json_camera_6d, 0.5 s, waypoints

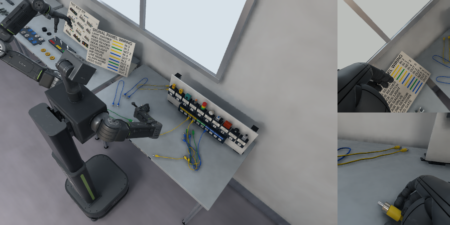R -211 -40 1749, -41 6 91, 81 -44 39, 15, tips 15 20 90, 14 58 91, 5 36 62, -8 33 55, -18 33 51. L -619 -496 1285, -13 60 79, -65 55 -52, 81, tips 13 10 103, 18 -89 104, 3 -90 105, -11 -90 102, -24 -88 86. Base. Camera 1390, 13 -60 -79
{"right": {"position": [-0.211, -0.040, 1.749], "rotation": [-0.426, -0.895, -0.131, 0.808, -0.442, 0.390], "gripper": 0.015, "thumb": [0.015, 0.020, 0.090], "index": [0.014, 0.058, 0.091], "middle": [0.005, 0.036, 0.062], "ring": [-0.008, 0.033, 0.055], "little": [-0.018, 0.033, 0.051]}, "left": {"position": [-0.619, -0.496, 1.285], "rotation": [0.747, 0.582, -0.321, -0.653, 0.552, -0.519], "gripper": 0.081, "thumb": [0.013, 0.010, 0.103], "index": [0.018, -0.089, 0.104], "middle": [0.003, -0.090, 0.105], "ring": [-0.011, -0.090, 0.102], "little": [-0.024, -0.088, 0.086]}, "base": [0.000, 0.000, 0.000]}

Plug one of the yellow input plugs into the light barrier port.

{"right": {"position": [-0.211, -0.041, 1.747], "rotation": [-0.426, -0.895, -0.132, 0.808, -0.442, 0.390], "gripper": 0.017, "thumb": [0.013, 0.017, 0.091], "index": [0.014, 0.058, 0.091], "middle": [0.005, 0.037, 0.063], "ring": [-0.008, 0.034, 0.055], "little": [-0.018, 0.033, 0.051]}, "left": {"position": [-0.619, -0.496, 1.286], "rotation": [0.747, 0.583, -0.321, -0.653, 0.551, -0.519], "gripper": 0.081, "thumb": [0.013, 0.010, 0.103], "index": [0.018, -0.089, 0.104], "middle": [0.003, -0.090, 0.105], "ring": [-0.011, -0.090, 0.102], "little": [-0.024, -0.088, 0.086]}, "base": [0.000, 0.000, 0.000]}
